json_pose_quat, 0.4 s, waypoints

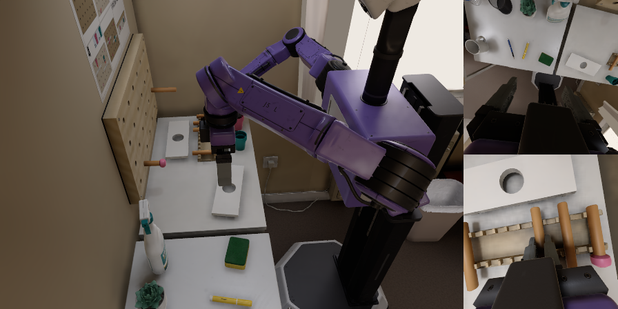R 506 -488 774, 43 0 -91, 0 -100 0, 18. L 458 185 1188, 0 0 -100, 0 -100 0, 94. Base. Camera 467 749 1723, -4 -74 -67, -100 7 -2
{"right": {"position": [0.506, -0.488, 0.774], "rotation": [0.001, 0.976, 0.001, 0.218], "gripper": 0.018}, "left": {"position": [0.458, 0.185, 1.188], "rotation": [0.000, -1.000, 0.000, 0.000], "gripper": 0.094}, "base": [0.000, 0.000, 0.000]}

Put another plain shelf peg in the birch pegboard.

{"right": {"position": [0.580, -0.411, 0.892], "gripper": 0.000}}
